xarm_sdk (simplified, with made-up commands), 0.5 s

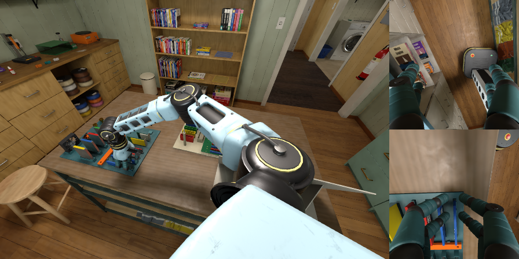R 556 -207 76, -1 -1 -100, -32 95 -1, 16, tips 19 -16 131, 19 16 131, -19 15 132, -19 -16 131. L 300 359 231, 0 0 -100, 0 -100 0, 112, tips 19 66 131, 19 -66 131, -19 -66 131, -19 66 131. Base. Head -55 44. Camera 101 -65 659, 41 -59 -70, -82 -57 0
right.set_servo_cartesian([556.1, -207.4, 75.7, -179.7, -0.6, -161.2])
right.set_gripper_position(118)
right.move_thumb(18.5, -16.2, 131.1)
right.move_index(18.6, 15.5, 130.7)
right.move_middle(-18.6, 15.4, 131.5)
right.move_ring(-18.6, -15.6, 131.1)
left.set_servo_cartesian([300.3, 358.7, 231.1, -180.0, -0.1, 0.0])
left.set_gripper_position(850)
left.move_thumb(18.6, 66.1, 131.0)
left.move_index(18.6, -66.1, 131.0)
left.move_middle(-18.6, -66.1, 131.0)
left.move_ring(-18.6, 66.1, 131.0)
base.move(0.0, 0.0, 0.0)
head.move(-54.9, 44.0)

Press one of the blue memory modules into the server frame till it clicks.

right.set_servo_cartesian([561.6, -200.4, 75.9, -179.8, -0.2, -159.7])
right.set_gripper_position(124)
right.move_thumb(18.5, -16.1, 131.1)
right.move_index(18.6, 15.9, 130.8)
right.move_middle(-18.6, 15.3, 131.0)
right.move_ring(-18.6, -15.6, 130.9)
left.set_servo_cartesian([299.7, 358.1, 231.4, -179.9, -0.2, 0.0])
